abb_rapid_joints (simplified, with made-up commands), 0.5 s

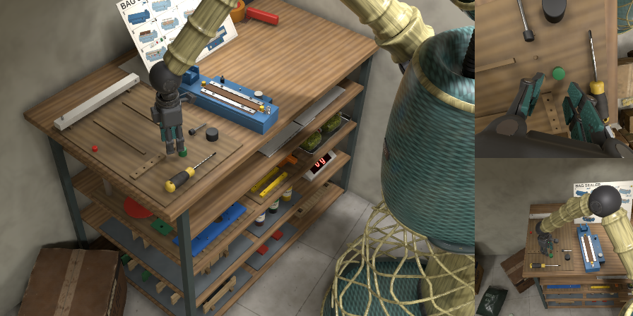R joints 136 5 11 100 -19 -39 0, 766 -169 68, -1 0 -100, -32 95 0, 46. Torso joints 581. Base. Camera 601 1131 1276, -1 -71 -70, -100 1 0
MoveAbsJ [135.8,5.2,10.8,100.0,-18.6,-38.7,0.4], v10, fine, tool0;
g_MoveTo 46.4;
Set_torso [580.7];
Set_base [0.0,0.0,0.0];

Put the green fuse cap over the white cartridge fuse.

MoveAbsJ [136.0,5.3,10.4,101.8,-18.8,-36.8,0.6], v30, fine, tool0;
g_MoveTo 36.6;
